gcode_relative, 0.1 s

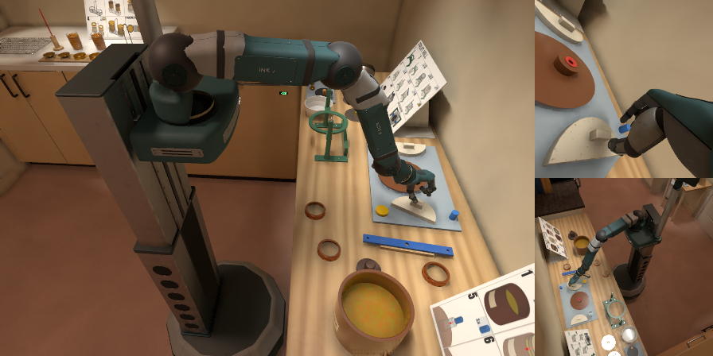R 724 148 81, 31 -11 -95, 87 42 23, 21, tips 15 22 124, 15 72 125, 6 43 74. Base. Camera 316 -597 872, -10 71 -70, 99 10 -4

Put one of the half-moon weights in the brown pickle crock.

G91 G1 X0.1 Y0.1 Z-0.5 A-5.1 B-1.3 C4.5 S17.5
M100 (index) 0.2 -1.1 0.1
